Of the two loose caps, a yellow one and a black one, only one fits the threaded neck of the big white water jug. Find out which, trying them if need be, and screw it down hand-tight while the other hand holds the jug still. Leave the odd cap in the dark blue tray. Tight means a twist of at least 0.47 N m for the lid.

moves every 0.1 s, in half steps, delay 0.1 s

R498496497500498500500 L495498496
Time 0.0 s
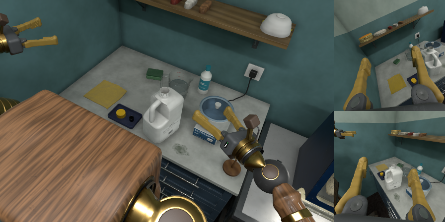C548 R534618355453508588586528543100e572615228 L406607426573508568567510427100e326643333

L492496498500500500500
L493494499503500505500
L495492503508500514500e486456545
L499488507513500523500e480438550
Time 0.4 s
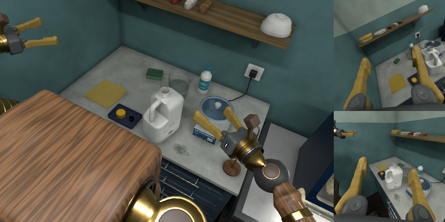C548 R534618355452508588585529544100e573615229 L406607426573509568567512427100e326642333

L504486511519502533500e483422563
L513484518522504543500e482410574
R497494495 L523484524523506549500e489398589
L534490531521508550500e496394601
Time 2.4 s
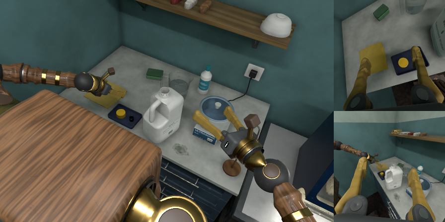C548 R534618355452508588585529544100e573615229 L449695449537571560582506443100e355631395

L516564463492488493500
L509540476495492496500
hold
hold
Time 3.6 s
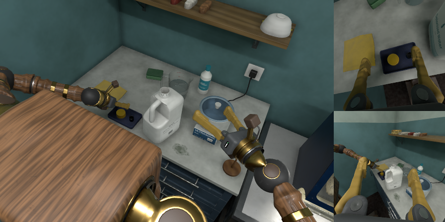C548 R534618355452508588585529544100e573615229 L452706443535572560586500449100e361640395

L500522500500500500460
L503546505500500500460
L506574510500500500460
L507584512500500500468
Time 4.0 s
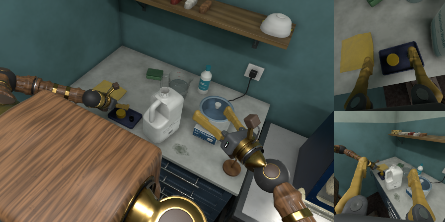C548 R534618355452508588585529544100e573615229 L453711444535572559586500449077e362641395

L505584509e553552500
L502572503
L500554500
L498538497
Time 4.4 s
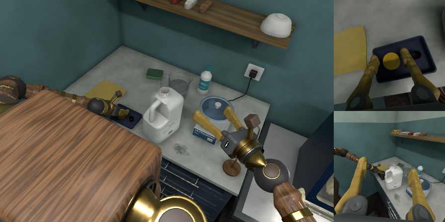C548 R534618355452508588585529544100e573615229 L454725446535573559586500449055e367649394

L500522496
hold
hold
L497500495500500500460
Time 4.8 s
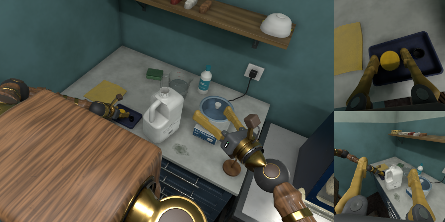C548 R534618355452508588585529544100e573615229 L454729446535572559586500449055e369651394

L497500495500500500460
L497500495500500500460
L498498497500500500490
L498498497500500500490
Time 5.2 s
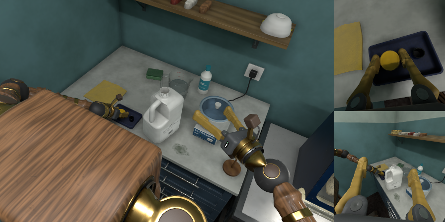C548 R534618355452508588585529544100e573615229 L454729446535572559586500449046e369652393

L498498497500500500490
hold
hold
hold
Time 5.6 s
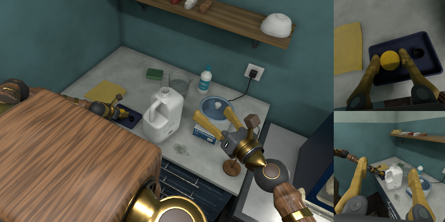C548 R534618355452508588585529544100e573615229 L454729446535572559586500449046e369651393

hold
R497494495508500486500 L498476497
R496496498516498468500 L500448496500502500500
R492504514525492442500 L510412490500508500500
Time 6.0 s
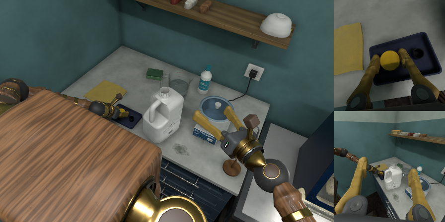C548 R534618355453508588586524545100e573615229 L454727446535572559586500449046e368651394

R489518534530484419500 L523390484500518500500
R488536564530476403500 L542380476500524500500
R488552588527468393468 L558380472500528500500e521452532
R487560602526462388500 L566382467498530501500e532460532
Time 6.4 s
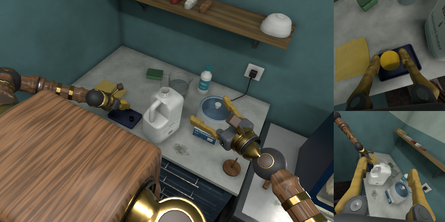C548 R533623363449517585580473553100e577613237 L459708444541572556581500441046e365642397

R488564604525456387500 L567382464500532500500
R488564604527452390500 L567382464500532500500
R488564604527448393500 L569384463500530500500
R489564605526442396500e496490684 L572384464500530500500
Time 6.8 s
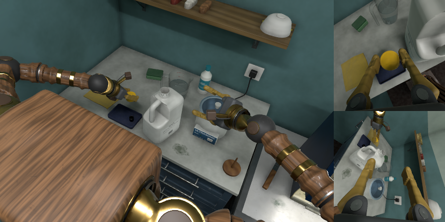C548 R532634382446539575528425560068e585604263 L471688439551572547568500427046e367634401

R489564605525436398500 L573386463500530500500
R489562603524430404500 L577390465500530500500
R489560598522428409500 L580398466500530500500
R490550584519436425500 L575420471498526501500e579476526
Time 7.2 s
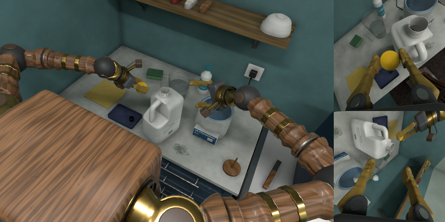C548 R531645401449561561458421544068e583602290 L484668433558572538554500416046e373625406

R491540565514450444500 L565446477500520500500e574486520
R493524536508470466500 L541472483500512500500
L519486489
L503494494
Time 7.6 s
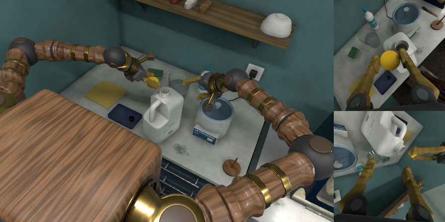C548 R530652413454572552425437521068e577602308 L495659430561573531545500411046e383620409

hold
hold
hold
hold
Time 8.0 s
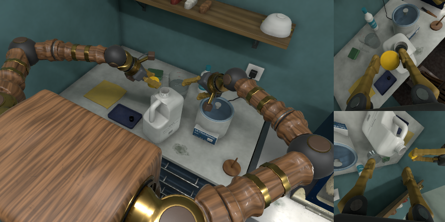C548 R530652413455572552424438520068e577602308 L495659430562572531544500410046e383620409

R496496493
hold
hold
R497498495
hold
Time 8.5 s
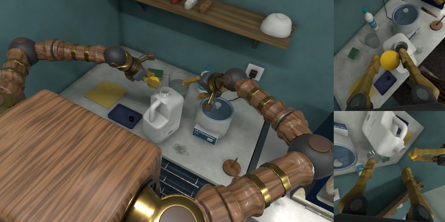C548 R530652412455572552424438521068e577602308 L495659430562572531544500410046e383620409

hold
L523500487
L545500479497502499500
L561500474
L558502476
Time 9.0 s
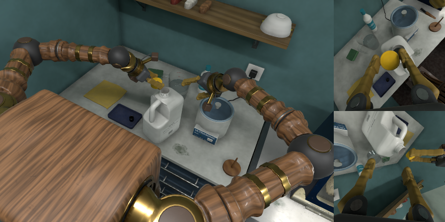C548 R530652412455572552424438521068e577602308 L500659429562573530544499410046e387620410

L541506479
L522508485
L508512491
L502512495
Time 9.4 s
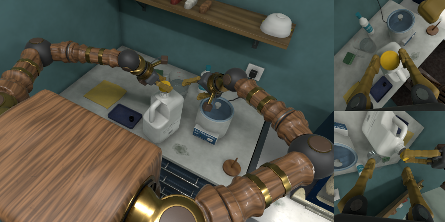C548 R530652412455572552424438521068e577602308 L507660426562573529544499410046e395620411

hold
hold
L497500495
hold
hold
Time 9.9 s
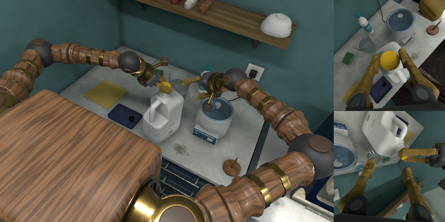C548 R530652412455572552424438521068e577602308 L507662426562573529544499410046e395621411

hold
L500504496501498502500
L500508496503498501500
L499512494
L497512495
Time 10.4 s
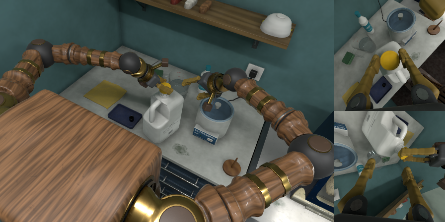C548 R530652412455572552424438521068e577602308 L507663426562573530544500410046e396622411

L497512495
L498510497
L498512497
L498512497
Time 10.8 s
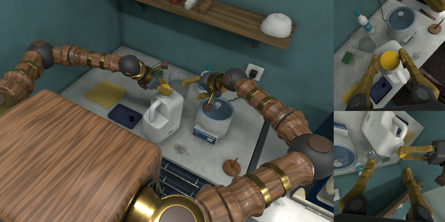C548 R530652412455572552424438521068e577602308 L507665426562572531545500410046e396623411

L497512495e520518498
L497512495
hold
hold
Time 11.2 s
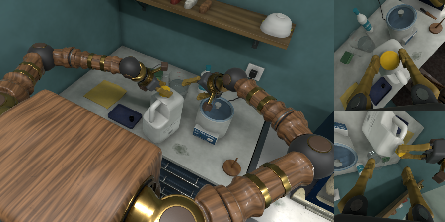C548 R530652412455572552424438521068e577602308 L507667426562572531545500410046e395625410

hold
L498498497500500500500
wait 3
L498498497500500500518
hold
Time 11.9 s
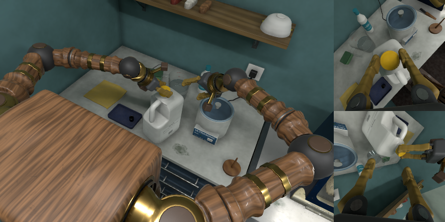C548 R530652412455572552424438521068e577602308 L507667426562572531545500410046e395625410

hold
hold
R497498495501498497496 L496498493
R497498495505488488500 L486490487
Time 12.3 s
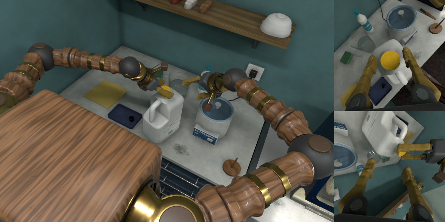C548 R530652412455572552424438521068e577602308 L507667426562572531545499411064e395625410

R497498495509476476500 L468478477
R495498496514458464500 L442484459502500499500
R494500497519444452500 L418500441503498494500
R488502500521430444500 L401524427506498490500
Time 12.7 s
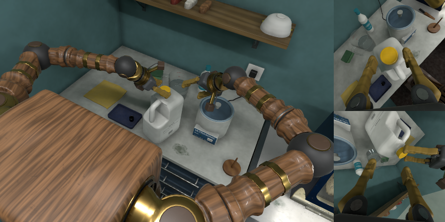C548 R530652412457575550416446508064e576601309 L503664423562572531545500411064e391623410

R483502503523422439500e463510565 L401542423506498487484
R476502507520414438500e458512568 L422568432506498487500
R473504509520412438500e450510574 L449592446506498487500e460574465
R467506512518408442500e445510577 L481596467506498490500
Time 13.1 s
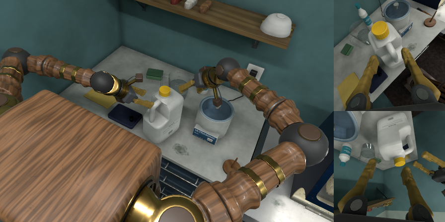C548 R527653413463583542410480461064e573600315 L486670412567566535546500411051e374629405

R463506516515406445500 L503584485505498493500
R457506518512404447500 L510554494504498495500
R454506519511402450500 L507528496502500496500
R449506520510402453500e417512581
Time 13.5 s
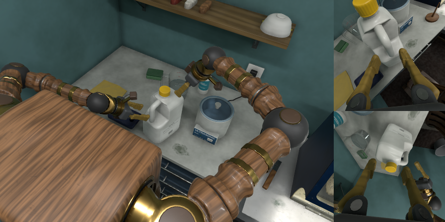C548 R522654416472591531444511418064e565598325 L485685408570561537547500412048e372641401

R447506521507400455500e409518582
R447508521504398459500e401524581
R449512520501396461500e396526575
R454514517499396466500e394530572
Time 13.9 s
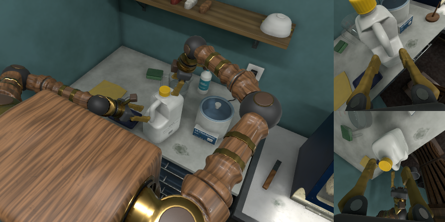C548 R513655421482596521506522403064e553598337 L486686408570560538547500412048e372642400

R459518512496396468500e390532565
R467520507493394472500e388534559
R474524499490392474500e391538551
R482520492488402479500
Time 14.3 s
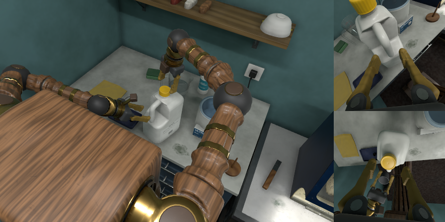C548 R506659424491599509566513426064e538600346 L486686409570560538547500412048e372641400

R489514488488414484500
R495506487492442491500
hold
hold
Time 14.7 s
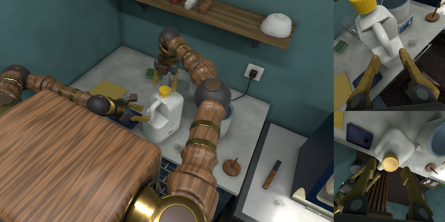C548 R504662425499600500595501469064e529602350 L486686409570560538547500412048e372642400

hold
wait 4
L499502494
hold
hold
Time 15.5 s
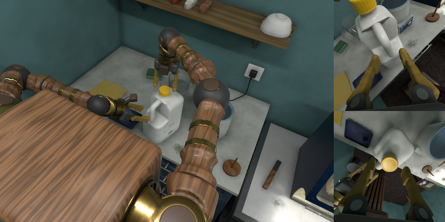C548 R505662425500600500596500472064e528602350 L486686408570560538547500412048e372642400

hold
R489514485 L515512505500500500497
R489528485501496497496 L529524515500500500494
R492538486 L540534521
R493538488 L541534523
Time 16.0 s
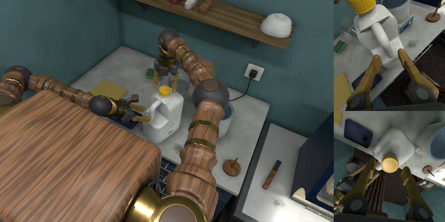C548 R505663425500600500596500472064e528603350 L488688410570560538547500412042e374643401

R493530488 L532528516
R492522486 L524520509
R491514484 L513512502
hold
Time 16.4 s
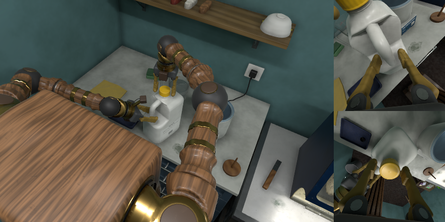C548 R505669425501600500596499473060e528605350 L494693414570560538547500412042e380645401

hold
R491500484500498500460 L498500497501500502460
R491498484500498500460 L498500497501500502460
R492498486500496500460 L498500497500500500460
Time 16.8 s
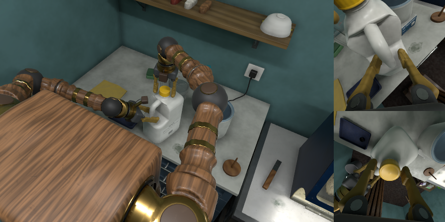C548 R505670425501600500596499473060e528606350 L495694414570560538547500412041e381646401

R490498487500496500460
R490498487500496500490
R490498487500496500490
R490498487500496500490
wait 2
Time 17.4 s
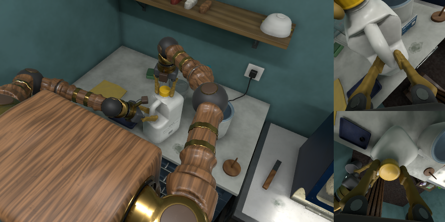C548 R505670425501600500596499472046e528606350 L495694414570560538547500412023e381646401

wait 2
R489500488500520500500
R489500488501544502500
R489502488501574502500e466526510
R489502488501596502500e468528509
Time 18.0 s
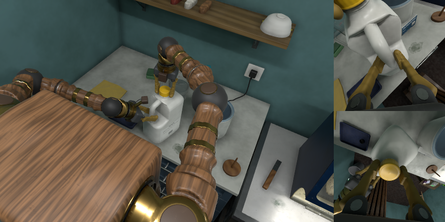C548 R505670425501600500592499461046e528606350 L495694414570560538547500412023e381646401

R489502488501612502500e466526510
R490502487501620502500e466524513
R490502487501624502500e466520510
R490502487501626502500e465518511
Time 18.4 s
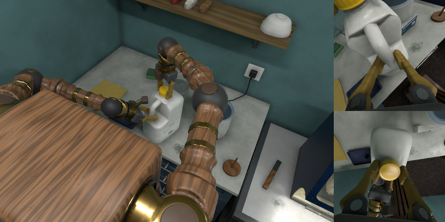C548 R505670425500600500552499415046e528606350 L495694414570560538547500412023e381646401

R490502487503626501500e467520512
R490502487502626499500e463524512
R490502487502626499500e465522508
R490502487501626502500e465522511
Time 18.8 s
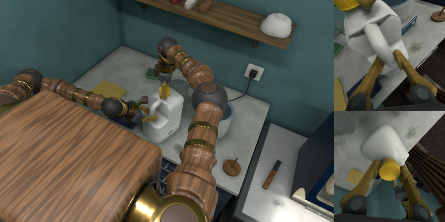C548 R505670425501600500479500402046e528605350 L495694414570560538547500412023e381646402

R489502485503626501500e469520511
R489502485503626501500e468522513
R489502485500626500500e465524508
R491502484500626500500e465522511
